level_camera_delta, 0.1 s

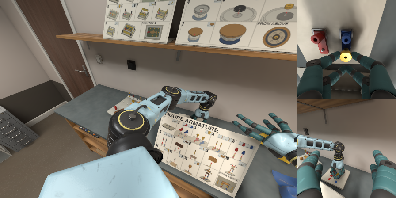R 426 316 261, -4 8 100, 100 0 4, 112, tips 19 -66 131, 19 66 131, -19 66 131, -19 -66 131. L 345 586 439, -9 98 -19, 94 2 -34, 20, tips 18 16 130, 19 -19 130, -19 -5 130, -19 5 130. Base. Head 72 38. Camera 653, 0 62 78, 100 0 0

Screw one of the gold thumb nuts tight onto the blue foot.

R500500499t500500500i500500500m500500500r500500500 L497499499500523500485t500480491i501534481m500530478r500470478 B500500500
